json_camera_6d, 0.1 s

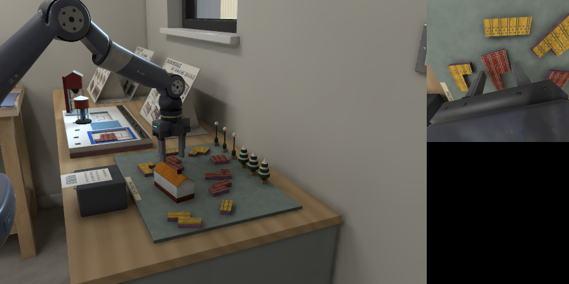R -129 44 1127, -1 95 32, 77 -20 61, 58. Base. Camera 452, 1 -94 -33
{"arm": {"position": [-0.129, 0.044, 1.127], "rotation": [-0.638, -0.255, 0.727, 0.770, -0.201, 0.606], "gripper": 0.058}, "base": [0.000, 0.000, 0.000]}

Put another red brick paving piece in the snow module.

{"arm": {"position": [-0.130, 0.049, 1.129], "rotation": [-0.638, -0.256, 0.726, 0.770, -0.203, 0.605], "gripper": 0.058}, "base": [0.000, 0.000, -0.001]}
